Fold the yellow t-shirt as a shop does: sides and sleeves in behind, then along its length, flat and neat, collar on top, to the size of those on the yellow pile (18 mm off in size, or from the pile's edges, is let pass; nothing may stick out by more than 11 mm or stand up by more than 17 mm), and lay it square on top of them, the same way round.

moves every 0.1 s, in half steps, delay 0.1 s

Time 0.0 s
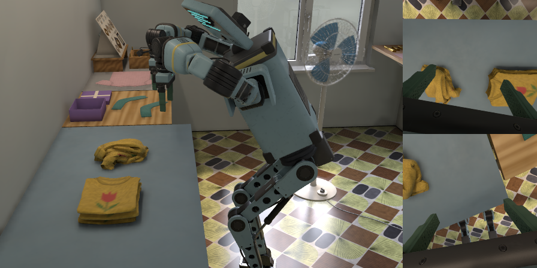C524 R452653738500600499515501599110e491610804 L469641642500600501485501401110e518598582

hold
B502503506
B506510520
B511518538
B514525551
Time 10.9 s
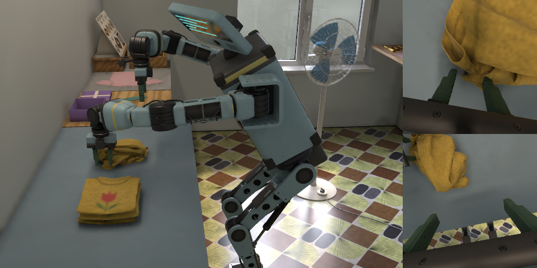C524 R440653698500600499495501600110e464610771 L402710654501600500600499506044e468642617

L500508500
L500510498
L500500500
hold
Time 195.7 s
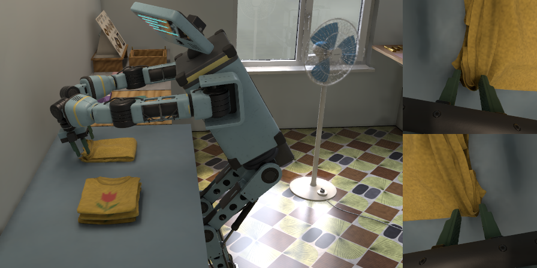C524 R375706706528596493404528492038e424648754 L378706671528596510596472505038e432644631

R492496500500500500503 L490494498500500500503
R494496500 L492496498
R494496500 L494498498
L496498498
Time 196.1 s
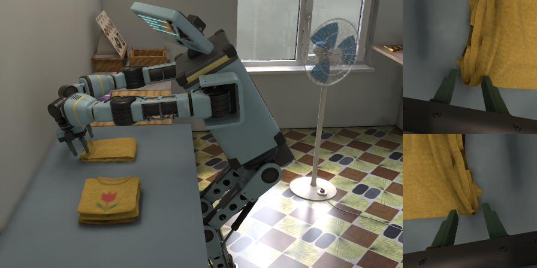C524 R374705707529596493404528492041e424647751 L376705671528596510596472505041e431644635

hold
hold
hold
R500502502500500502500 L500504500
R502506500 L500506500500500502500
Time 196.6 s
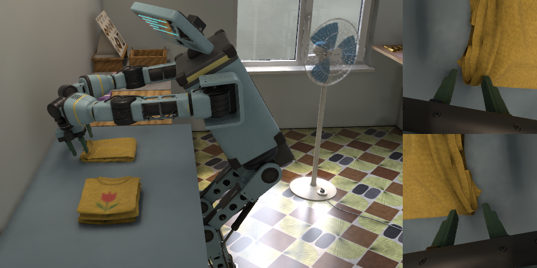C524 R373705706528596493404528492041e424647750 L376705671528596510596472505041e431643635

R502510500500500502500 L502510502500500504500
R502512500500500504500 L502512500
R502512500500502504500e498500514 L502512500500500504500
R502512500 L502510500
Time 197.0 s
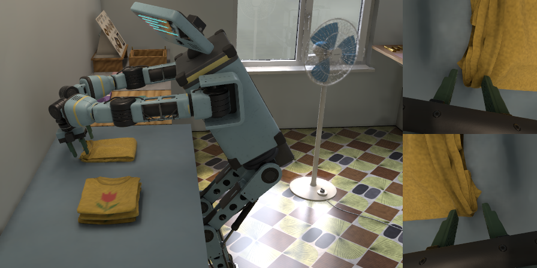C524 R374707706526596493404526492041e424648753 L376707671526596510596474505041e432644633

R502508500500500502500 L502510500500500502500
R502508500500500502500 L500508500500500502500
R500504500
R500502500 L500500500
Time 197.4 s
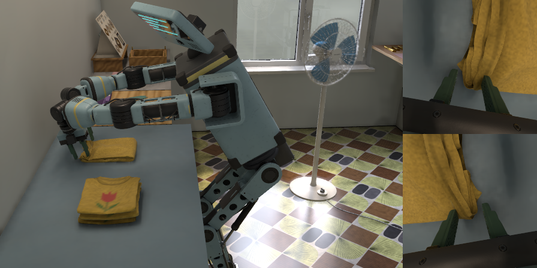C524 R374709706524597493403524493041e424648755 L377709671524597510597476505041e432645631

hold
hold
hold
L500502500
hold
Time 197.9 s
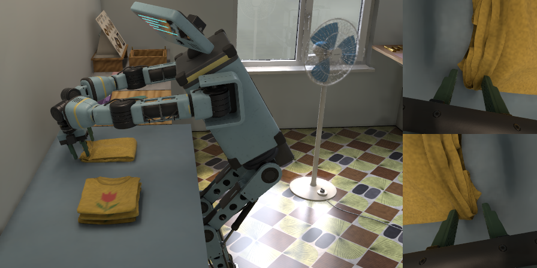C524 R374709706524597493403524493041e424648755 L377709671523597510597476505041e432645631

L500504500
hold
L500504500
L500504500
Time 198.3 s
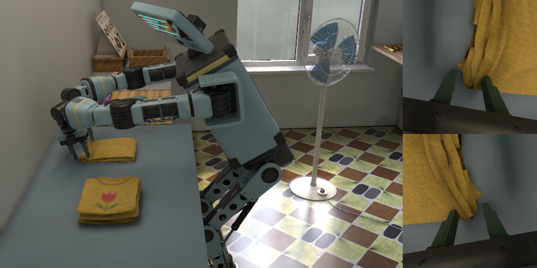C524 R374709706524597493403524493041e424648755 L377710671523597510597476505041e432645631

L500504500
L500504500
hold
L500504502
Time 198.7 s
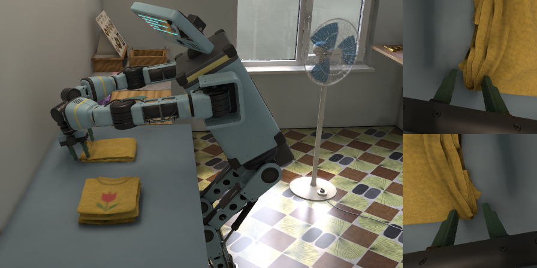C524 R374709706524597493403524493041e424648755 L377711671523597510597476505041e432646631

L500504502
L500504500
L500504500
L500504500
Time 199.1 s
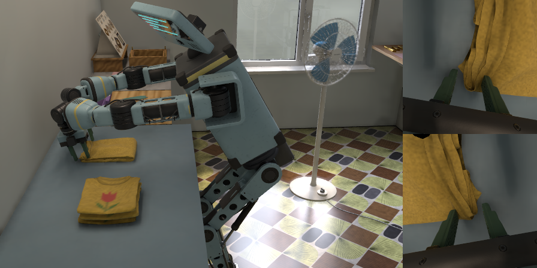C524 R374709706524597493403524493041e424648755 L376711671523597510597476505042e432646632

L500504500
L500506500
L500500500
hold
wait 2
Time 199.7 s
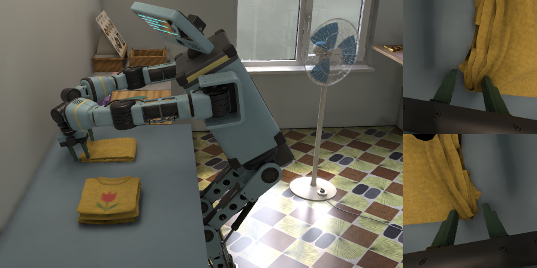C524 R374709706524597493403524493041e424648755 L376711671524597510597476505042e432646632

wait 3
R500502500
R500504500
R500504500
R500504500
hold
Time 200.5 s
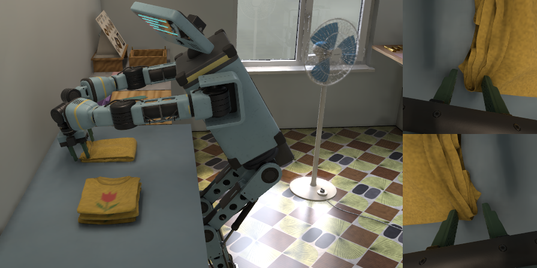C524 R374710706524597493403524493041e424649755 L376711671524597510597476505042e432646632

R500504500
hold
R500504500
R500504500
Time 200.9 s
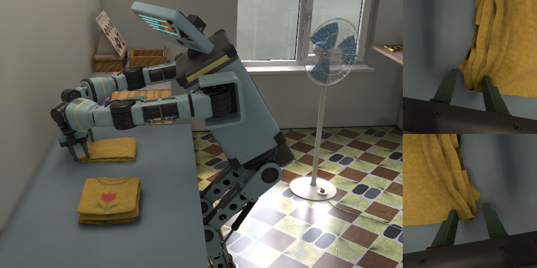C524 R374710706524597493403524493041e424649754 L376711671524597510597476505042e432646632

R500504500
hold
R500504500
hold
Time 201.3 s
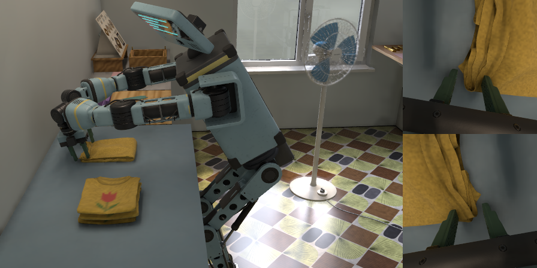C524 R374711706524597493403524493041e424649754 L376711671523597510597476505042e432646632

R500504500
R498504500
R500504500
R500500500
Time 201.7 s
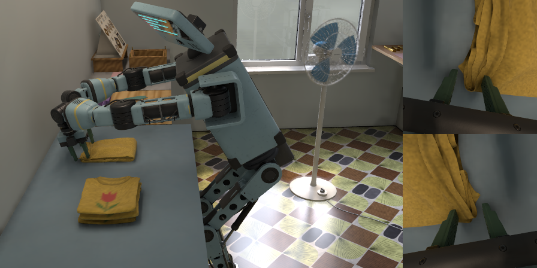C524 R374712707524597493403524493041e424650754 L376711671523597510597476505042e432646632

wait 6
R500502498 L500502500
R502504498500500500497 L500504500500500500497
R502506498 L502504500
R504508500 L504506502
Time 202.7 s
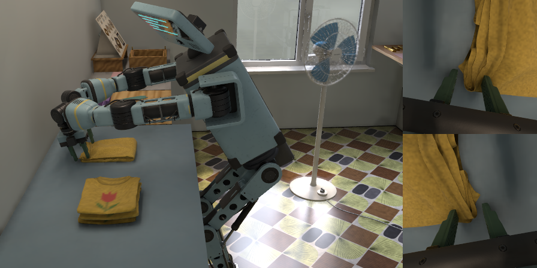C524 R374712706524597493403524493039e424650754 L376711671523597510597476505039e432646632

L504506502500500500497
R506508500500500498496 L504506502500500498494
L504506500
R506506500500500498497 L506506500
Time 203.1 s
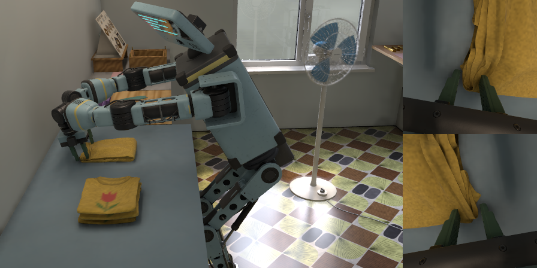C524 R374712706524597493403523493035e424650755 L377712671523597510597476505033e432646631

L506506500500500500497
R506506500500500498495 L506506500500500498494
R508506500 L506506500
R506506500
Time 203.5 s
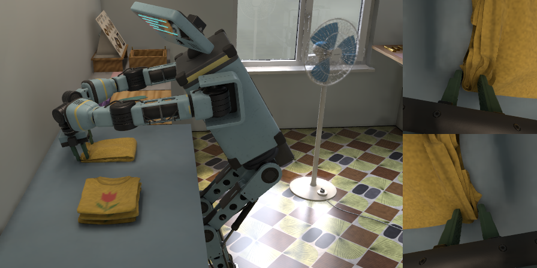C524 R375712706524597493403523493028e424650755 L377712671523597510597477505028e432646630

R506506500500500498497 L506504500500500500497
R508506500500500498495 L506506500500500498495
L504504500
R504506502500500496500 L504504500
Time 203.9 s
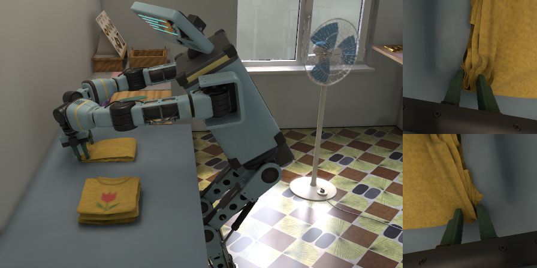C524 R375712706524597493403523493023e424651756 L378712671523597510597476505023e432646629

R504506502500500496497 L504504500502500498497
R506506502500500496494 L504506500502500496494
hold
R504506500500498496500 L502504500500500498500
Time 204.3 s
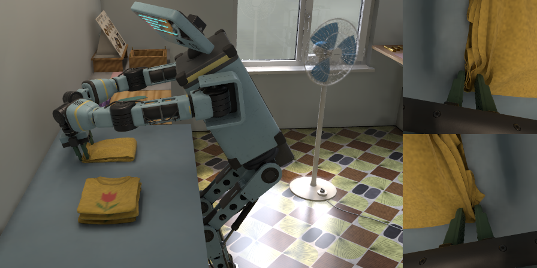C524 R376712706525597493403525493018e424651756 L379712671525596511597474505018e432647629

R504506500500498496497 L504504500500500498497
R504506500500500496494 L504504500500500498494
L502506500500500498500
R502506500 L502506500500500498500
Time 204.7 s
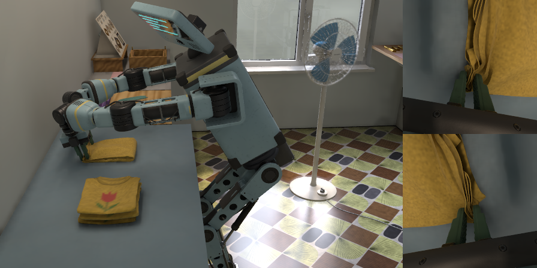C524 R377712706528596493404527493012e424651755 L380712671526596511596473505013e432647629

R502506500502500498497 L502504500500500498497
R504506502502500496496 L502504500500500496495
L502506500
R502506502500500498500 L502506500500500498497
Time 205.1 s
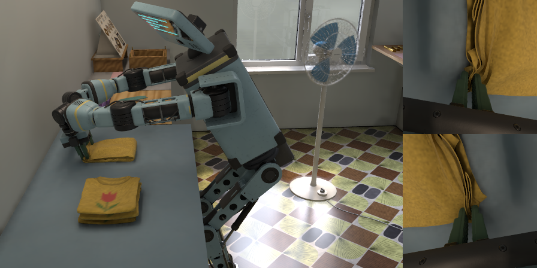C524 R378712706529595493404529493008e424651754 L380711671528595511596471505008e432647631

R502506500500500498497 L502506498500500498500
R502506500500500498500 L502506498500500498500
R502506500500500498500 L502504500500500498500
R504506500500500498500 L502504500500500498500
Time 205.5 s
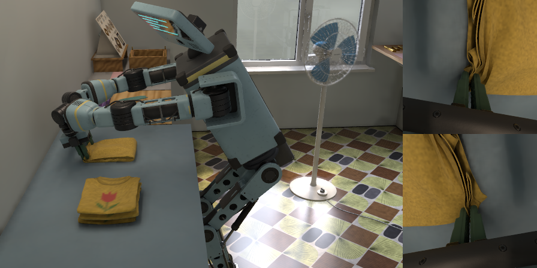C524 R378712706531595493405530493004e424651754 L380711671530595511595470505006e432647631

R504506502500500498500 L504506500500500498490
R504504502500498496490 L504504500500502496500
hold
R500506500
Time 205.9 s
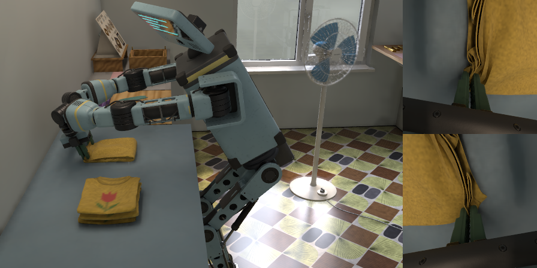C524 R379712707532594493406532492004e424651753 L381711671532594511595468504005e432647632

R500506500
hold
hold
R500502500 L500502500
R502498500 L502498500
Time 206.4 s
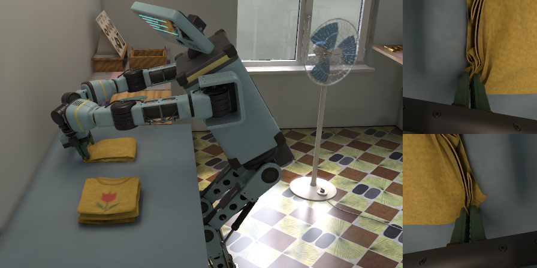C524 R379712706533594493406532492004e425651753 L381711671532594510594467504005e432647633

R502494500 L502492498500498500500
R502488502 L502488498
R502484500500502500500 L502486500
R502484500 L502486500
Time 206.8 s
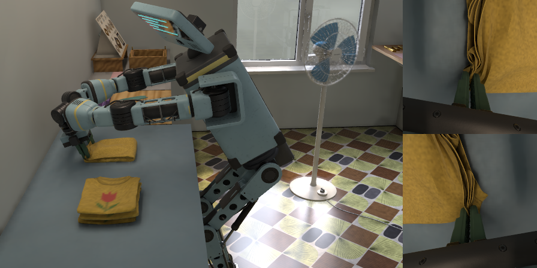C524 R379711706533594493406532492004e424651754 L381710671532594511594467504005e432646631

R502484502 L502484500
R502482502 L502484500
R502482500 L502484500
R502484498 L502486500
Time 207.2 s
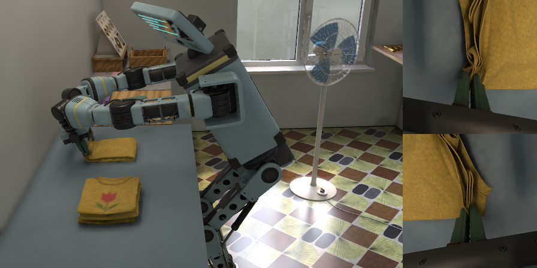C524 R380707707533594493406532493004e424649756 L382706671532594511594467505005e432645629

R502488500502500500500 L502488500
R502492500 L502492500
L500496500
hold
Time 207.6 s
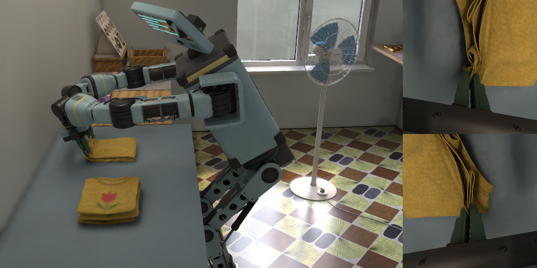C524 R380704706533594494406532493004e424648757 L382704671532594511594467505005e432643628

L500500500
R500500500
hold
R498502502 L500504500
R498506504 L498508500
R498510506 L498512500
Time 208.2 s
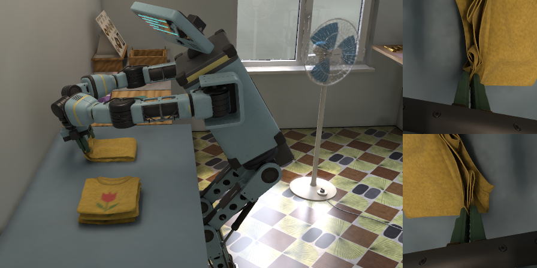C524 R380704707533594494406532493004e424648756 L382704671532594511594467505005e432643628

R496512506 L498514500
R496514506498500500500 L498516500
R496514506 L498514500
R496512506 L496514500
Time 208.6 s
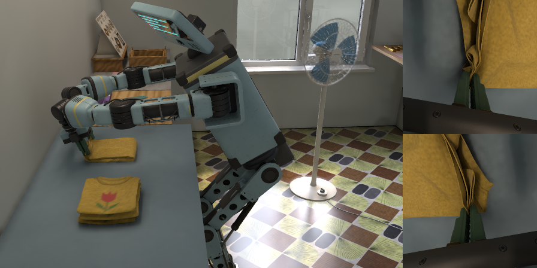C524 R379707708533594493406533493004e424649757 L382707671532594511594467505005e432645630

R496512506 L496514500
R498510506 L498514500
R498508504 L500510500
L500506500498500500500
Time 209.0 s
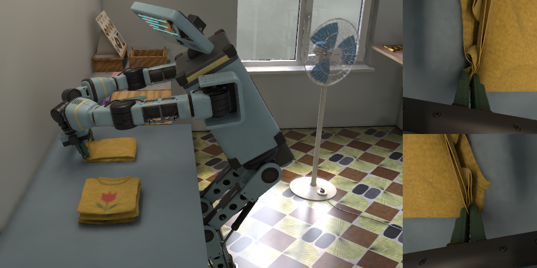C524 R379709709533594493406532493004e424650757 L381710671532594511594467505005e432646632

hold
hold
hold
hold
R498498500500500502510
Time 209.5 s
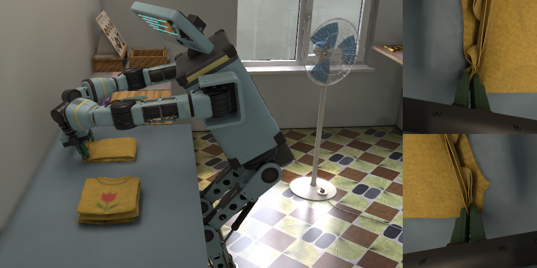C524 R379710709533594493406532493004e424650756 L381710671532594510594467505005e432647633

R496498500500500504513
R494496500500498504500
R492494500500498506509
R490492500502500508500
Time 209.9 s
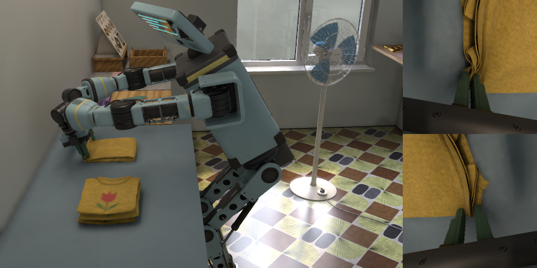C524 R378709709531595493405530492024e424650757 L381710671532594510594467505005e432647633

R490492502502500510508
R490492500502500512500
R492492502502500512504
R494494502502500508500
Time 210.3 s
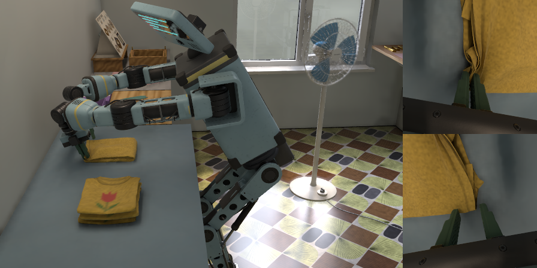C524 R375707710523597495403522492038e424649759 L381710671532594510594467505005e432647633

R496496502502500506500
R498498500
hold
hold
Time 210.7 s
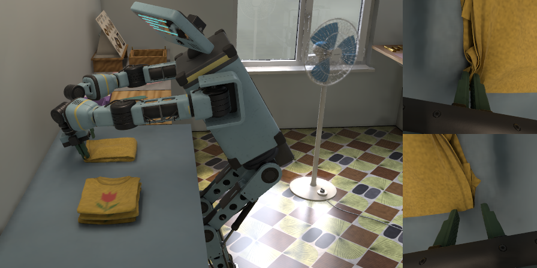C524 R375707710519598496402519493038e424648761 L381710671532594510594467505005e432647633

hold
R504502498
R506502498502500500500
R508504498
R506506498502502502500
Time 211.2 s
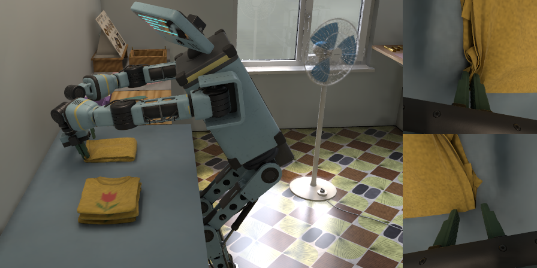C524 R375707710519598497402519493038e424649762 L381710671532594510594467505005e432647633

R506508500502502502500
R504508500502500502500
R500508500
R500510500e498496498
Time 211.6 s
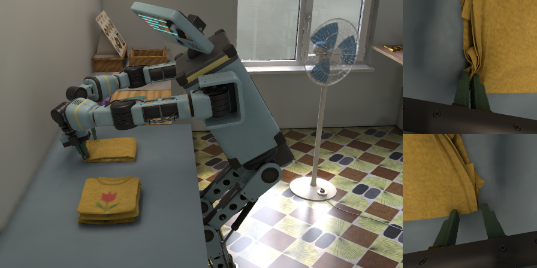C524 R377709709518598498402518494038e424649763 L381710671532594510594467505005e432647633

R500510500
R498506500
R500506500
R500504500
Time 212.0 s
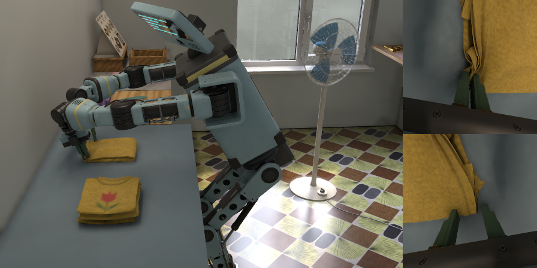C524 R376710709518598498402517494038e424649762 L381710671532594510594467505005e432647633

hold
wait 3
R500502500
hold
R500504500
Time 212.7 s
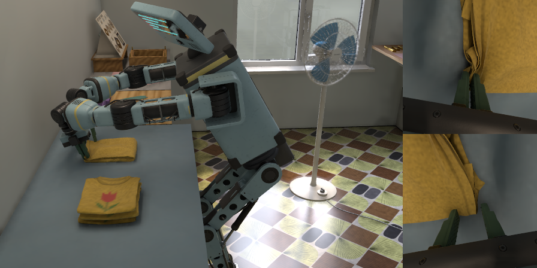C524 R376711709518598498402517494038e424649762 L381710671532594510594467505005e432647633

R500504500
R500504500
R500504500
R500504500
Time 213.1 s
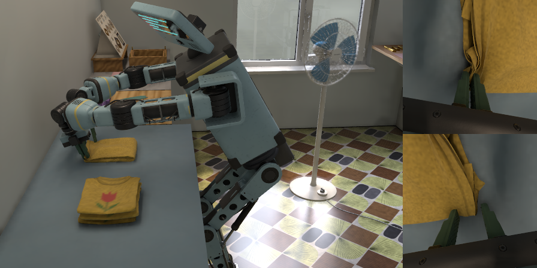C524 R376711709518598498402517494038e424650762 L381710671532594510594467505005e432647633

R500504500
R500504500
R500504500
R500504500
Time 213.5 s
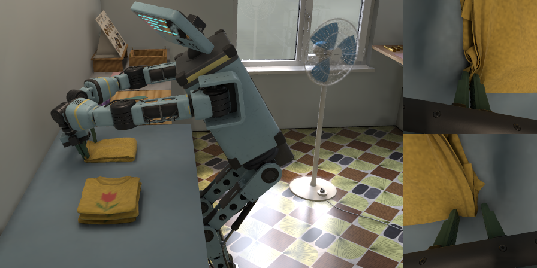C524 R377712709518598498402517494038e424650762 L381710671532594510594467505005e432647633

R500504498
R500506498
hold
R500500500
hold
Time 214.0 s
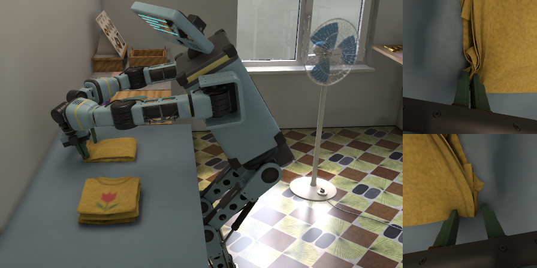C524 R376713709517598498402517494038e424650762 L381710671532594510594467505005e432647633

L500500500
hold
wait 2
R500502498
R500504496
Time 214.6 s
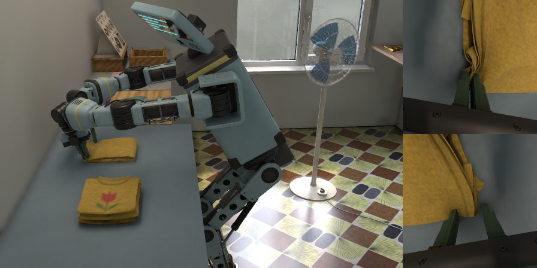C524 R376712709518598498402518494038e424650762 L381710671532594510594467505005e432647632

R500506496
R500508496
R502508496500500500497
R504508496500500498500
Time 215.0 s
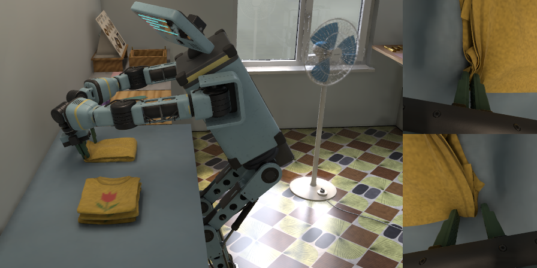C524 R376713709517598499402517494037e424650761 L381710671532594510594467505005e432647632

R504508498500498496500
R506508498500498496497
R506508498500500496493
R506506498500500494500
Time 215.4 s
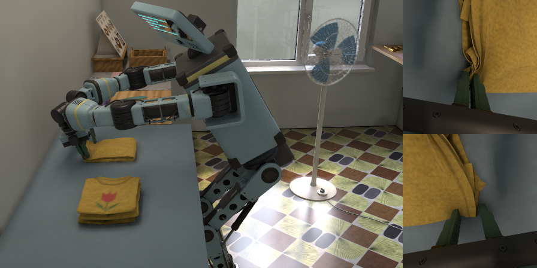C524 R377713709518598499402518494032e424650761 L381710671532594510594467505005e432647632

R506506498500500494497
hold
R506508500500500496497
R508508500500500494500
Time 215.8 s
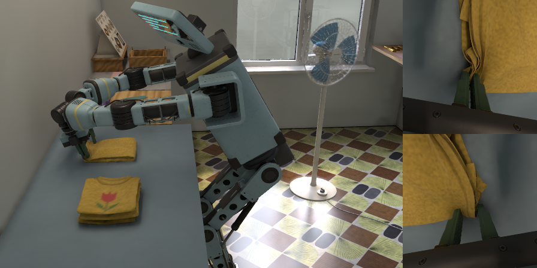C524 R377713709521598499402521494026e424651760 L381710671532594510594467505005e432647632

R506506500500500492497
R506506500502500492500
R506508500502500492497
R508508500500500492500
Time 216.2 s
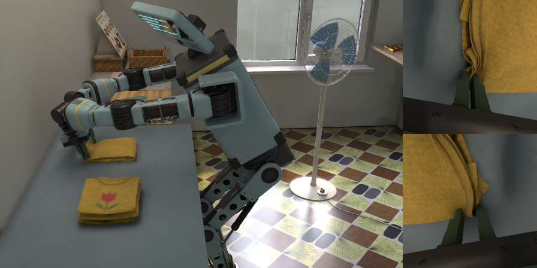C524 R378713709525597499403524494021e424651758 L381710671532594510594467505005e432647632

R506506500500500492496
R508506500502500490500
R506506500502500490497
R506506500500500490500
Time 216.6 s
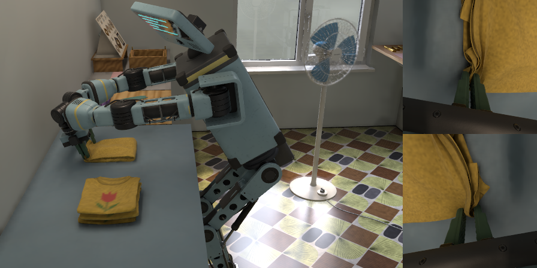C524 R379712709530595500405530494016e424651754 L381710671532594510594467505005e432647632

R506506500500500488496
R508506500502500488500
R506506500502500490497
R506506502
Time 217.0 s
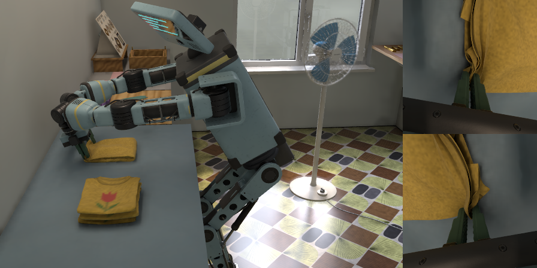C524 R379712709537593500407537494010e425650748 L381710671532594510594467505005e432647632

R504504502
R504506502
R504506500500500500497
hold
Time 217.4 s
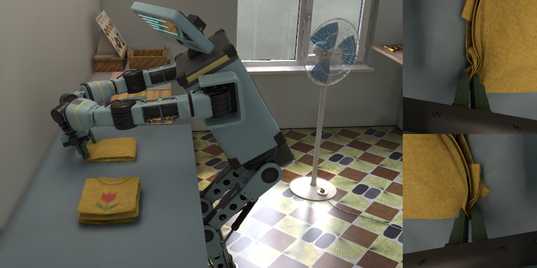C524 R380712709539592500408539494007e425650747 L381710671532594510594467505005e432647632

hold
hold
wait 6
R502504502 L500498500
R502500502 L500494500
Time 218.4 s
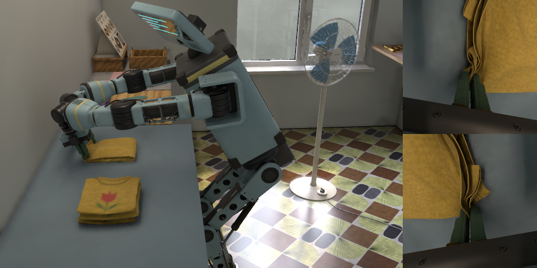C524 R380712709539592500408539494004e425651748 L381710671532594510594467505005e432647632

R502492500500500502500 L502488500500500502500
R504486500500500504500 L504482500
R506482502 L504480500
R506478502500500502500 L502480500
